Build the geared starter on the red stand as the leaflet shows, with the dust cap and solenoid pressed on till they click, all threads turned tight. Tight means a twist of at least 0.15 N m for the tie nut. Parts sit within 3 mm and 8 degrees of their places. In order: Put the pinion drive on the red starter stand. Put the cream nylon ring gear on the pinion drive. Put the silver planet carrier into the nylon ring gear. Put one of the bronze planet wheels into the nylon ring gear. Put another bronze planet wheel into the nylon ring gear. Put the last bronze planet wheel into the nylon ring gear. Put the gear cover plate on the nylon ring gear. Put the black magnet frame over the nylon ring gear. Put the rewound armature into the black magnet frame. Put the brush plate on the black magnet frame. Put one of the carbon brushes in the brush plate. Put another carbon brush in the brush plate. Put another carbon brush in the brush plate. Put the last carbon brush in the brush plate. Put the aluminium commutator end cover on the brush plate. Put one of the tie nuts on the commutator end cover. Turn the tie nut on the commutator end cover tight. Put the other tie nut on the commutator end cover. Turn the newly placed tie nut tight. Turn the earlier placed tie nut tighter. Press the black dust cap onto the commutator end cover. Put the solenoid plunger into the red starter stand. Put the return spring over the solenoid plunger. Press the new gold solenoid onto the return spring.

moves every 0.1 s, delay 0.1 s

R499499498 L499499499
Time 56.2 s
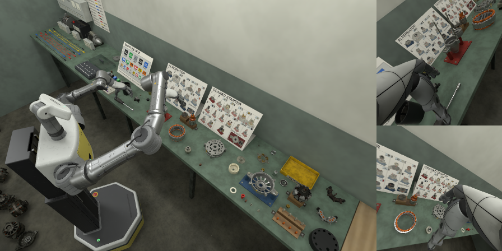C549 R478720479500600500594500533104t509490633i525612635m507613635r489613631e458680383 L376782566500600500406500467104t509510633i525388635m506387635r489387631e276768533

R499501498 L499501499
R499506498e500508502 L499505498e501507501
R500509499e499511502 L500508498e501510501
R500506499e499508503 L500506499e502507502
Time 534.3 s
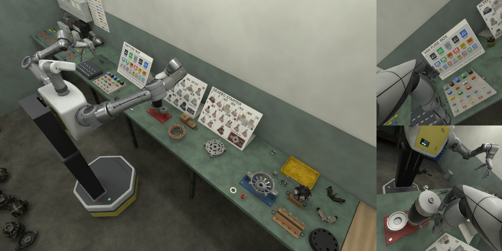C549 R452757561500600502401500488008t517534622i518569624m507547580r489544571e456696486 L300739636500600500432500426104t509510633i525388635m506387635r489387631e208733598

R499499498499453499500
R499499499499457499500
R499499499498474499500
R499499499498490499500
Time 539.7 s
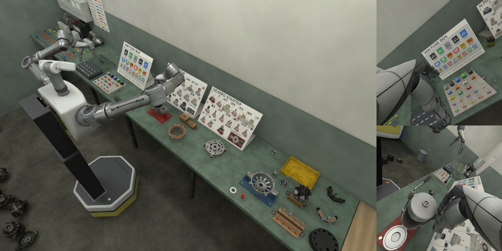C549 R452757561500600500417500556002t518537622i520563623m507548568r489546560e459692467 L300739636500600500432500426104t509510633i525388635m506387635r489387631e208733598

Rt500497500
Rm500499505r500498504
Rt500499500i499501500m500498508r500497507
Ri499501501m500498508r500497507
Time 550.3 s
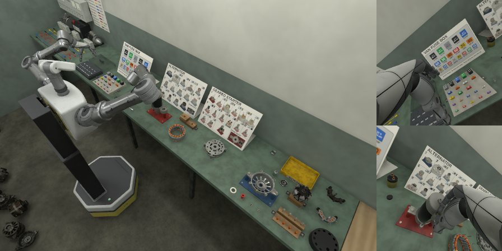C549 R436757543500600500578500563000t518538622i519563624m507546580r489543571e451674454 L300739636500600500432500426104t509510633i525388635m506387635r489387631e208733598

Rt500504498i501494497
Rt501514494i503482491m500500497r500500498
Rt503524488i506474483r500500497
Rt503526487i506473482m500500496r500500497
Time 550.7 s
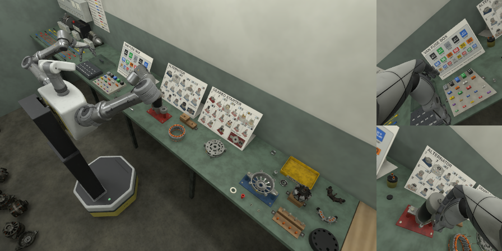C549 R436757543500600500578500563000t518541622i519562623m507547579r489543571e451674454 L300739636500600500432500426104t509510633i525388635m506387635r489387631e208733598

Rt503527486m500500497r500500497
R500500498500503500500t503527486m500500497r500500497
R499500499500521500500t503527486m500500497r500500497
R499500499500540500500t503527486m500500497r500501497
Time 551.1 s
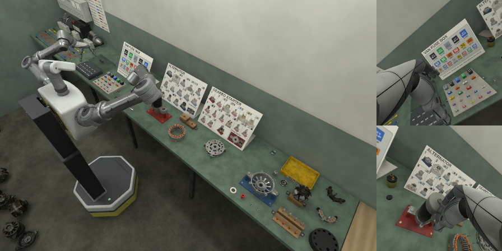C549 R436757543500600500579500562000t518541622i519561623m507547574r489543566e451673454 L300739636500600500432500426104t509510633i525388635m506387635r489387631e208733598

R499500499500548500500t503526486m500500497r500501497e488489553
R499500499499549500500t503527486m500500497r500501497
R499500499499550499500t503527486m500501497
R499500499500550499500t503527486r500501498e489503542
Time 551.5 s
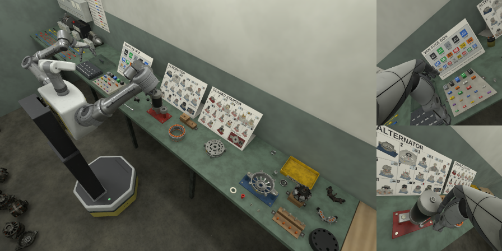C549 R436757543499600500600501499000t518541622i519561623m507547570r489545562e447669474 L300739636500600500432500426104t509510633i525388635m506387635r489387631e208732598

R500500498500550500500t503527486m500501498
R500500498500550500500t503527486m500501499r500502499
R500501499499550500500t503527485e498512524
R499501499499550500500t503527485
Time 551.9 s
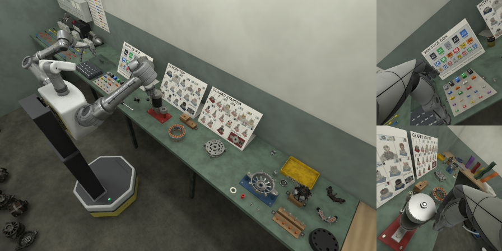C549 R436757543500600501572501431000t518541622i519561623m507548568r489546560e444672488 L300739636500600500432500426104t509510633i525388635m506387635r489387631e208733598

R499501499500549500500t503527485
R500501498500549500500t503527486
R500501498500549500500t503527486e508512498
R500501498500550500500t503527485
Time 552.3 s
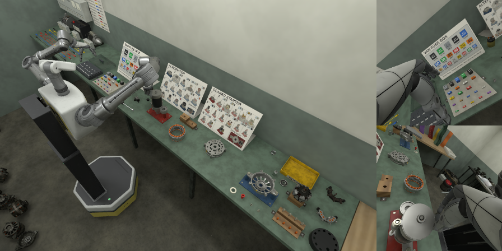C549 R436757544500600500505500400000t518541622i519561623m507548568r489547560e446678492 L300739636500600500432500426104t509510633i525388635m506387635r489387631e208733598

R500501498501550500500t503527485
R500501498501548500500t503527485
R500505498500537500500t503527485
R500509498500525501500t503527485e507506489
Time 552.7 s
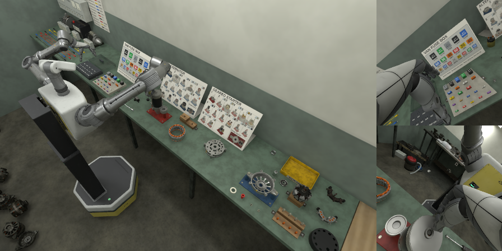C549 R436757544500600500436500423000t518541622i519560623m507548568r489547560e450682486 L300739636500600500432500426104t509510633i525388635m506387635r489387631e208733598

R500510498501522501500t503528486i505475483e506504488
R501509498501525500500t503528487i505475483
R501508498500526500500t503528487
R501508498500526500500t503528487
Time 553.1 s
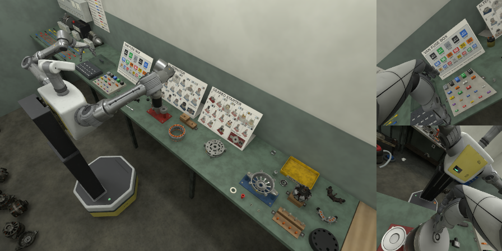C549 R436758544500600500412500453000t518539621i520560622m507548568r489547560e453682479 L299739636500600500432500426104t509510633i525388635m506387635r489387631e208733597

R501508498500526500500t503528487
R501508498500526500500t503529487
R501508498500526500500t503529487
R501508497501527500500t503528487e502499477
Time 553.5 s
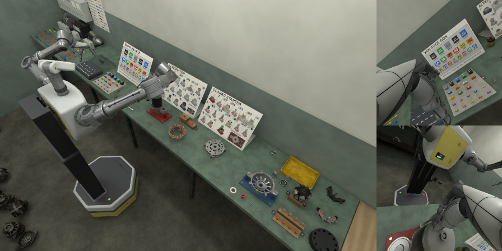C549 R436758544500600500400500491000t518539621i520559622m507548568r489547560e455683470 L299739636500600500432500426104t509510633i525388635m506387635r489387631e208732598

R501508497501527500500t503529487
R501508497500526500500t503529487e503504476
R501508497500526500500t503529487e504507475
R501508497500526500500t503529487e503506476
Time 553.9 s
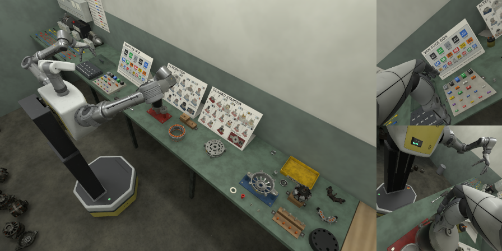C549 R436758544500600500406500535000t518539621i520559622m507548568r489547560e455682457 L299739636500600500432500426104t509510633i525388635m506387635r489387631e208733598

R500508497500526500500t503529487e500501478
R500508497500526500500t503529487e499501478
R500508496500527500500t503529487e499502480
R500508496500527500500t503529487e499502480
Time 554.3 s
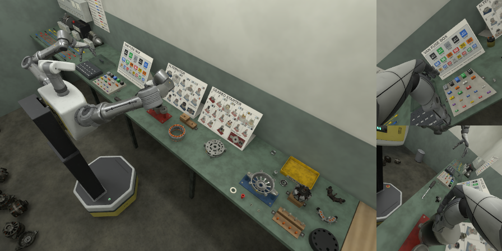C549 R436758544500600500424500565000t518539621i520559622m507548568r489547560e455681449 L299739636500600500432500426104t509510633i525388635m506387635r489387631e208733598

R500508496501526500500t503528487e499503483
R500508496500526500500t503528487e498501486
R499508497500526500500t503528487
R499508496500526500500t503528487
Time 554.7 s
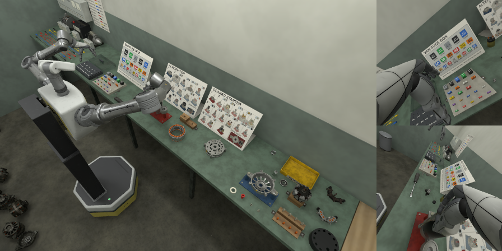C549 R436758544500600500456500590000t518539621i520560622m507548568r489547560e453681442 L299739636500600500432500426104t509510633i525388635m506387635r489387631e208733598

R499508496500526500500t503529487e488477504
R499507497499524500500t503528487e487474509
R498503497499515500500t503529487e489480508
R498499497t502522491i503481489
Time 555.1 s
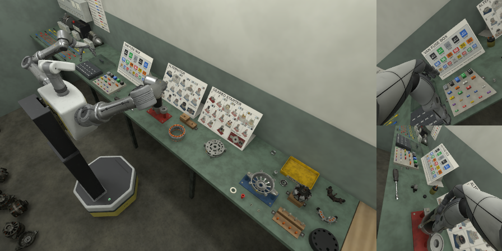C549 R437758544499600501492499600000t518539621i520559622m507548568r489547560e448671442 L299739636500600500432500426104t509510633i525388635m506387635r489387631e208732598

R499498497500501499500t501508497i501493496
Rt500499499i500500499
Ri500500499
Rt500498500i500500499
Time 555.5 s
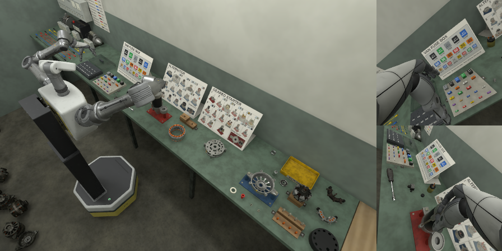C549 R436757544500600500497500600000t518540621i520561623m507548568r489547560e446668442 L300739636500600500432500426104t509510633i525388635m506387635r489387631e208733598

Rt500498500i500500499
Rt499496500i500502499
Ri500503500
Rt500499500
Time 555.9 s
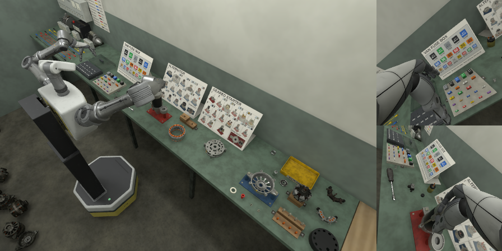C549 R436757544500600500497500600003t517537621i520562622m507548568r489547560e446668442 L300739636500600500432500426104t509510633i525388635m506387635r489387631e208733598

Rt500500501i499503501m500499504r500499503
Rt500499501i499503501m500499506r500497506
Rm500500506r500497507
Ri499502501m499500507r500498507
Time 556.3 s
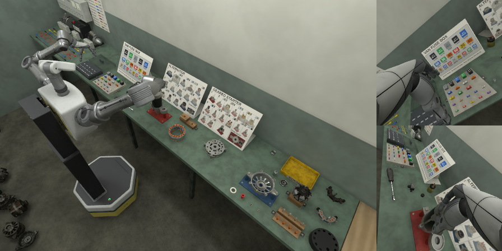C549 R436757543500600500497500600006t517535622i519566623m507547571r489545563e446668442 L300739636500600500432500426104t509510633i525388635m506387635r489387631e208733598

Rm499500506
Rt500499500m500500502r500500503
R499499498500499500500m500500502
R499499499500492500500m500500502
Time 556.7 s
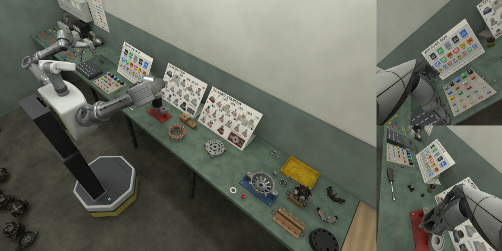C549 R436757544500600500497500600008t517534622i518569624m507547578r489543570e446668442 L300739636500600500432500426104t509510633i525388635m506387635r489387631e208733598

R499498499500483500500
R501499499500470500500
R501499499500458500500
R501500499500453501500
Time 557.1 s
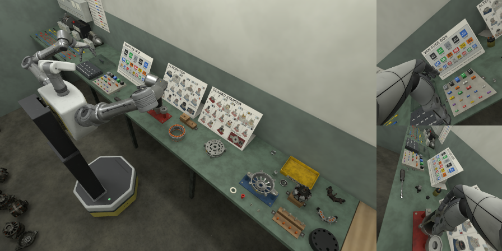C549 R436757544501600499471501596009t517533622i518569624m507547580r489543571e452678440 L299739636500600500432500426104t509510633i525388635m506387635r489387631e208733598

R500500499500452501500
R499500499500451501500
R498500500500451501500e507511543
R498500500500452501500
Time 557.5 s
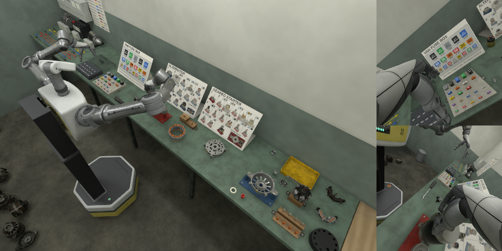C549 R436757543501600500414500552009t517533622i518569624m507547580r489543571e458689450 L300739636500600500432500426104t509510633i525388635m506387635r489387631e208733598

R499499499499451500500
R499500499499451499500
R499500499499452499500e493501548
R499500499499452499500
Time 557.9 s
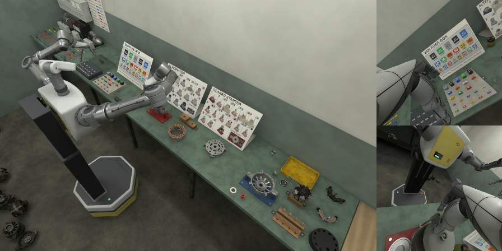C549 R436757544499600502404500472009t517533622i518569624m507547580r489543571e458692473 L300739636500600500432500426104t509510633i525388635m506387635r489387631e208733598

R499499499499455499500
R499499499499472499500
hold
hold
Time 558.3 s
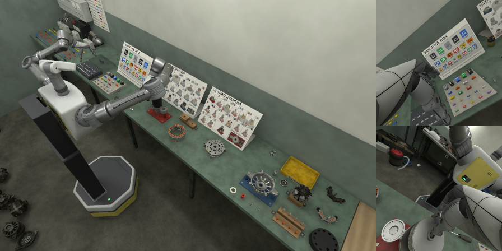C549 R435757544499600501431500428009t517533622i518569624m507547580r489543571e456692482 L299739636500600500432500426104t509510633i525388635m506387635r489387631e208733598

R501499498499500499500
hold
hold
R500501498
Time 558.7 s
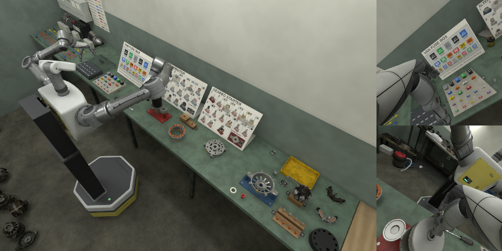C549 R436756544500600500431500428009t517533622i518569624m507547580r489543571e456692483 L300739636500600500432500426104t509510633i525388635m506387635r489387631e208733598

R500502498t500501501i500498500
R500502498t501504501i501495500
Ri501495500
Rt501506500i501495500
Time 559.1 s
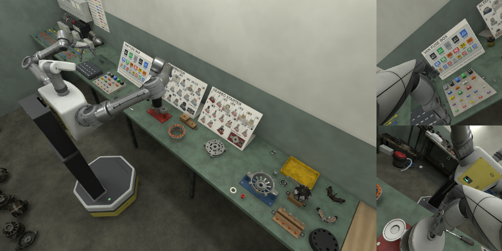C549 R436757544500600500431500428006t517535623i518567624m507547580r489543571e456692483 L300739636500600500432500426104t509510633i525388635m506387635r489387631e208733598

Rt501506500i500495500
Rt500503500i500495500
Rt500502499i500499499
Rt501512495i502489494m500500499r500500499
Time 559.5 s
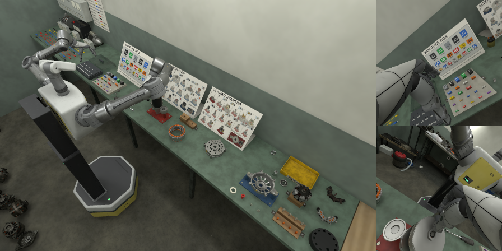C549 R436757544500600500431500428000t518539623i519562624m507547580r489543571e456692483 L300739636500600500432500426104t509510633i525388635m506387635r489387631e208733598

Rt503523489i505479487m500500496r500500497
Rt504531484i506473481
Rt504530484m500500497r500500497
Rt503526487i505477485m500500497r500500497
R500500498t503525488i505478486m500500497r500500497
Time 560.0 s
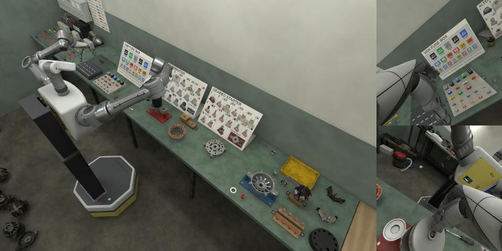C549 R436757544500600500431500428000t518539623i519561624m507547575r489544567e456692483 L300739636500600500432500426104t509510633i525388635m506387635r489387631e208733598

R500504498t502520491i504482490m500500497r500500497
R500508498t502517493i503485492m500500497r500501497
R500509498t502520491i504483490m500500497r500501497
R500508498500501500500t502523490i504480488m500500497r500501497
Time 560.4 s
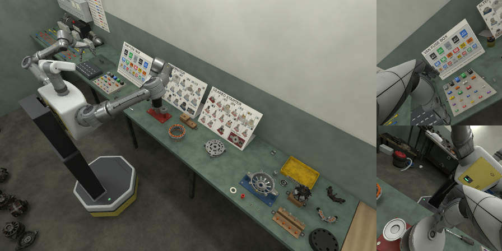C549 R436758544500600500431500428000t518539622i519561623m507547572r489544563e456692483 L299739636500600500432500426104t509510633i525388635m506387635r489387631e208733598

R501508498500507500500t503526489i505478486m500500497r500501498
R501508498500513500500t503528487i505476484m500501498
R501508498500516500500t504531485i506473482r500502499
R501508498500517501500t504531485m500501499e504503490
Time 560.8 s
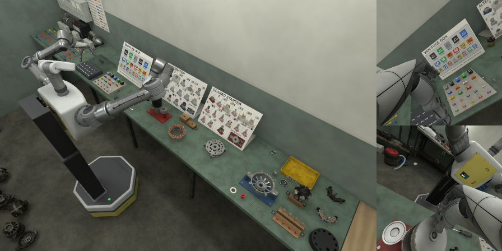C549 R436758544501600500422500437000t518539622i520561623m507548568r489545561e456693481 L299739636500600500432500426104t509510633i525388635m506387635r489387631e208733598

R501508498500518501500t504531485
R501508497500518500500t504531485
R502508497500518500500t504531485
R502508497500518501500t504531485
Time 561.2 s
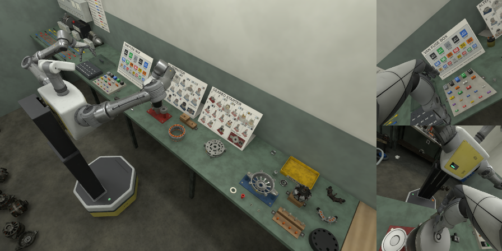C549 R435758544501600500409501459000t518538622i519560623m507549567r489547560e458693476 L299739636500600500432500426104t509510633i525388635m506387635r489387631e208732598

R502508497500518501500t504531485
R502508496500517501500t504531485
R502508496500517500500t504531485
R502508495500518500500t504531485
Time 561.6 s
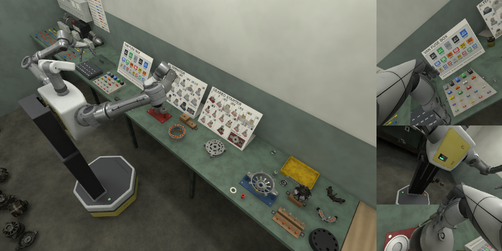C549 R436758545500600500401500486000t518538622i519560623m507549567r489547560e459693469 L299739636500600500432500426104t509510633i525388635m506387635r489387631e208732598

R502508495500518501500t504531485i506475483
R502508495500518501500t504532485
R501508494500518500500t504531485e501499484
R501508494500518500500t504531485e500498484
